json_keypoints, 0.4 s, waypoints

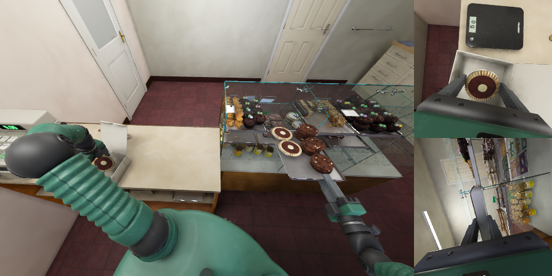R 504 -320 1154, 92 37 -12, -11 -5 -99, 25. L 191 702 1046, -6 24 -97, 98 20 -1, 90. Base. Head 25 52. Camera 103 31 1711, 56 26 -79, 42 -91 0
{"right": {"points": [393.9, -364.5, 1169.4, 506.8, -318.6, 1176.6, 501.6, -320.8, 1132.2]}, "left": {"points": [197.5, 672.5, 1162.3, 244.3, 712.9, 1045.8, 137.1, 690.6, 1046.5]}, "base": [0.0, 0.0, 0.000], "head": [0.428, 0.902]}

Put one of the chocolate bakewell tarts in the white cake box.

{"right": {"points": [392.7, -363.6, 1169.9, 504.4, -318.7, 1166.8, 502.4, -319.6, 1146.9]}, "left": {"points": [185.6, 708.3, 1133.2, 239.6, 714.3, 1013.1, 132.9, 692.2, 1013.5]}, "base": [0.0, -0.5, 0.000], "head": [0.425, 0.899]}
